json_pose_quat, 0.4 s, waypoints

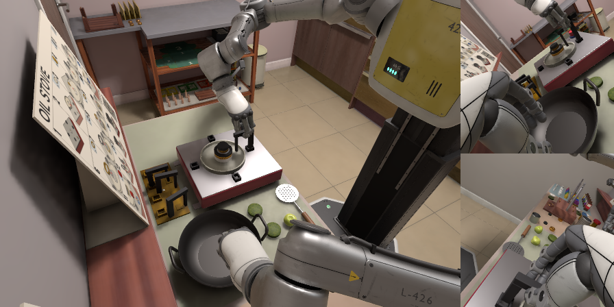R 457 -229 152, -16 9 -98, 0 100 9, 7, tips 16 38 134, 25 61 135, 7 61 135, -11 47 60. L 666 141 158, 0 -20 -98, 1 98 -20, 26, tips 15 -30 134, 25 -71 135, 7 -72 135, -11 -43 71. Base. Camera 799 350 699, -32 -64 -69, -90 44 1
{"right": {"position": [0.457, -0.229, 0.152], "rotation": [0.080, 0.003, -0.996, -0.046], "gripper": 0.007, "thumb": [0.016, 0.038, 0.134], "index": [0.025, 0.061, 0.135], "middle": [0.007, 0.061, 0.135], "ring": [-0.011, 0.047, 0.060]}, "left": {"position": [0.666, 0.141, 0.158], "rotation": [0.002, -0.003, -0.995, 0.102], "gripper": 0.026, "thumb": [0.015, -0.030, 0.134], "index": [0.025, -0.071, 0.135], "middle": [0.007, -0.072, 0.135], "ring": [-0.011, -0.043, 0.071]}, "base": [0.000, 0.000, 0.000]}

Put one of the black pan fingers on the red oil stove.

{"right": {"position": [0.457, -0.227, 0.152], "gripper": 0.000, "thumb": [0.013, 0.058, 0.126], "index": [0.024, 0.051, 0.131], "middle": [0.006, 0.052, 0.131], "ring": [-0.011, 0.046, 0.060]}, "left": {"rotation": [0.000, 0.001, -0.995, 0.102], "thumb": [0.015, -0.029, 0.133]}}
